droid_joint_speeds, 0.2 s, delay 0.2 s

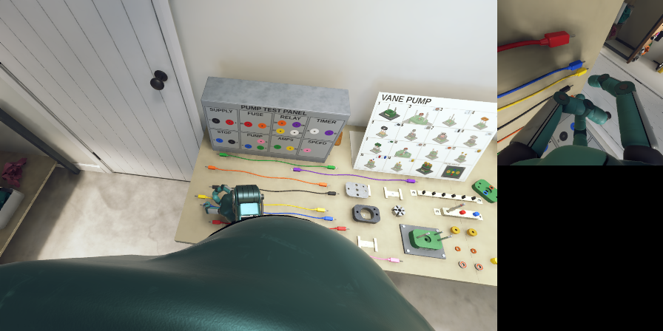R joints -23 -8 107 8 -93 -54, 340 227 905, 16 75 -64, 13 63 76, 35, tips 0 30 107, 20 12 153, -20 12 153. Torso joints 811. Base. Head 18 61. Camera 93 21 1688, 47 15 -87, 32 -95 0

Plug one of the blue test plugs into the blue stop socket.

[-0.02, 0.05, -0.18, 0.01, 0.11, -0.13, 0.77, 0.000, 0.000, 0.000, 0.000, 0.000, 0.000, 0.000, 0.000, 0.000, 0.000, 0.000, 0.000, 0.00, 0.00, 0.00]
